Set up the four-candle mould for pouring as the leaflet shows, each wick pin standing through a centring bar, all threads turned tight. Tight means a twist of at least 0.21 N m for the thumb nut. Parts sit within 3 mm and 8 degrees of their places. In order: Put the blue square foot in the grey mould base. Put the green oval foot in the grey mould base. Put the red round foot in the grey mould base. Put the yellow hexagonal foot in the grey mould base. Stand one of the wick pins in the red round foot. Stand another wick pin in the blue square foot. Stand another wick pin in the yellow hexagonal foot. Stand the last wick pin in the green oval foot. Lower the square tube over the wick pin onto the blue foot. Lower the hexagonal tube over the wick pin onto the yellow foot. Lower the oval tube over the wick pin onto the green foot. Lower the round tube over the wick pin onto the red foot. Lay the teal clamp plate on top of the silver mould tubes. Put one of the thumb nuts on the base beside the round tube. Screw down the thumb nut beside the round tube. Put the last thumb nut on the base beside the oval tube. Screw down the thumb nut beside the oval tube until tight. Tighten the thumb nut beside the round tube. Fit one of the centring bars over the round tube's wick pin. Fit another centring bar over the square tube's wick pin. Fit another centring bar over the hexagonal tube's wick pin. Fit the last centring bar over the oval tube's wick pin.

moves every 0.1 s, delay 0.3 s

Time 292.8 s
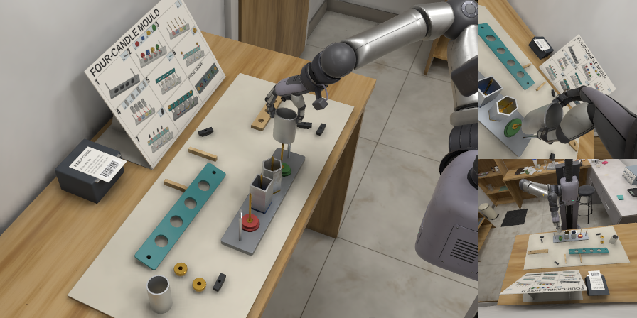C547 R524717486500600500410500543048t513507605i520567605m506568605r492536546e615667507

R500530500e496512507
R499537500e494513507
R499541499500499500500
R500542499
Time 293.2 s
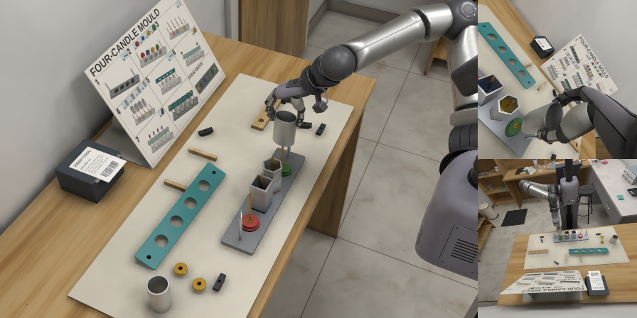C547 R524720486500600500409500542048t513507605i520567605m506568605r492536546e615668508

R500536499
R501528499
R500516498
hold
